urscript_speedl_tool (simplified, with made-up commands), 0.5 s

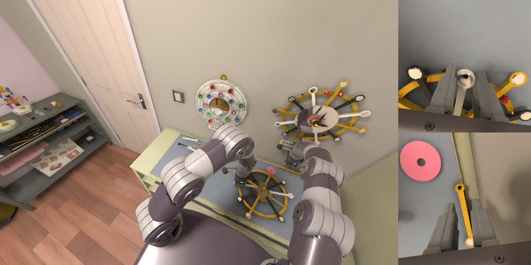R 549 729 452, 11 98 16, 43 -19 88, 22. L 214 736 333, 0 100 0, 20 0 98, 26. Base. Camera 1610, 0 71 71, 100 0 0

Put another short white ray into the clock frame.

right: speedl(in_tool([-0.036, -0.004, 0.068, 0.00, 0.00, 0.00]), a=5)
right: rq_move(196)
left: speedl(in_tool([-0.002, 0.003, 0.044, 0.02, -0.02, 0.00]), a=5)
left: rq_move(255)
set_base([0.000, 0.000, 0.000])
